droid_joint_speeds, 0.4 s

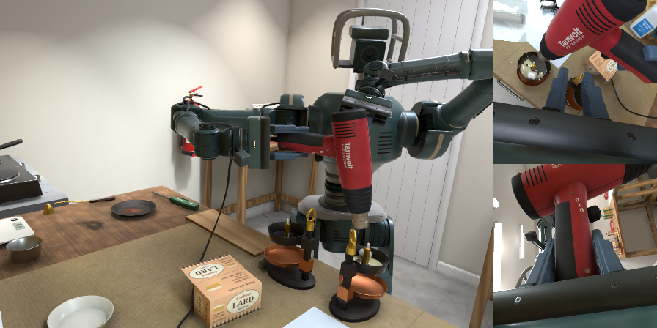R joints 97 74 -99 101 6 68 -5, 413 -197 1247, -8 100 5, 2 5 -100, 44. L joints 130 13 -89 120 -101 75 106, 373 -78 1256, 68 -32 -66, -24 -95 21, 19. Torso joints 463. Base. Camera 1201 -262 1394, -97 -7 -25, -8 100 5

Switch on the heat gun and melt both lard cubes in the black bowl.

[0.02, 0.09, 0.02, 0.14, -0.01, -0.06, 0.04, 0.69, 0.00, 0.00, 0.00, 0.00, 0.00, 0.00, 0.00, 0.83, 0.000, 0.000, 0.000, 0.000]
